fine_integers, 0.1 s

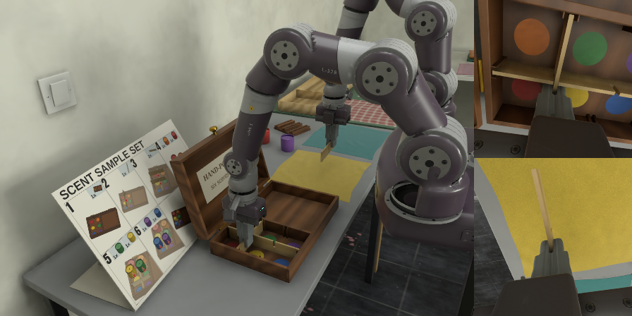R 311 -267 124, 1 0 -100, 99 -14 1, 3. L 432 164 33, 0 0 -100, -99 14 0, 3. Base. Camera 113 870 650, 38 -81 -45, -92 -39 -6
31130,-26684,12427,23638,20597,81,319,43237,16395,3302,-20605,23709,-70,319,0,0,0

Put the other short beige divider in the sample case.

31150,-26686,12425,23648,20605,90,0,43265,16455,3223,-20609,23713,-56,2619,5,-8,0
